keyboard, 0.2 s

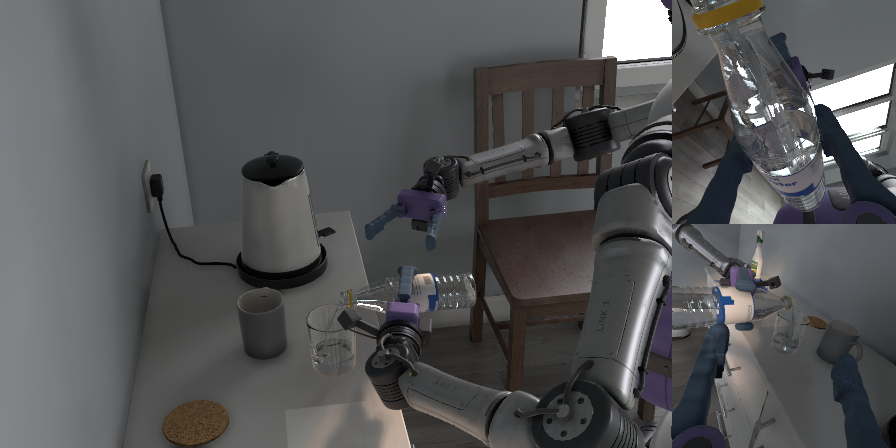R 72 709 1293, -45 10 -89, -89 0 45, 100. L 71 728 1139, 14 -3 99, 7 -100 -4, 55. Camera 846, -3 46 89, 100 6 0

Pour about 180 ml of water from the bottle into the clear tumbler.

L> r1 x4
